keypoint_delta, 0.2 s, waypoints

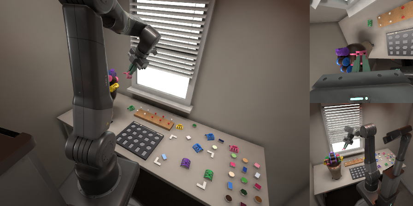R -114 317 771, -47 85 23, 61 50 -61, 6. Base. Camera 672, 4 56 83, 100 -6 0

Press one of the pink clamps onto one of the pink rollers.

R450518520479489480470485487 B500500500
